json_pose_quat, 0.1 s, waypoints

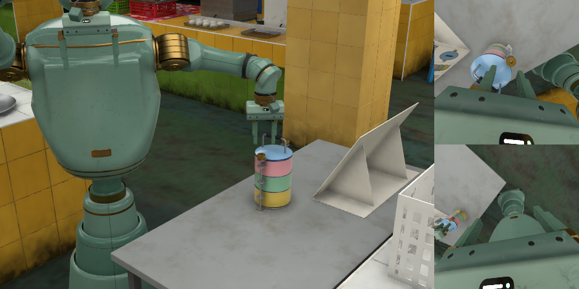R 348 9 1328, 0 0 -100, 0 -100 0, 110. L 217 496 1021, 0 0 -100, -18 -98 0, 44. Base. Camera 1684 70 1661, -90 17 -40, 19 98 -1
{"right": {"position": [0.348, 0.009, 1.328], "rotation": [0.000, 1.000, 0.000, -0.002], "gripper": 0.110}, "left": {"position": [0.217, 0.496, 1.021], "rotation": [0.000, 0.996, -0.093, -0.001], "gripper": 0.044}, "base": [0.000, 0.000, 0.000]}

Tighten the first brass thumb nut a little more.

{"right": {"rotation": [0.000, 1.000, 0.000, -0.001]}, "left": {"position": [0.209, 0.505, 1.033], "rotation": [0.000, 0.980, 0.201, -0.001]}}
